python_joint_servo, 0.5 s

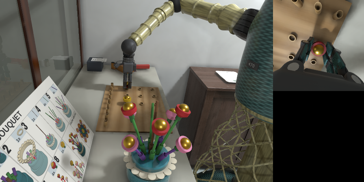R joints 116 68 38 113 -92 -61 49, 616 -452 827, 0 0 -100, -14 -99 0, 40. Torso joints 677. Base. Camera 778 611 1324, -18 -87 -45, -98 17 6
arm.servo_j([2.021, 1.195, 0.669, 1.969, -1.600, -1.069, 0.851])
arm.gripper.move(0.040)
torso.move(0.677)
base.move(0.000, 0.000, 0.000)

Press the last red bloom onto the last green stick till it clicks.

arm.servo_j([2.109, 1.180, 0.720, 2.042, -1.534, -1.162, 0.912])
arm.gripper.move(0.030)
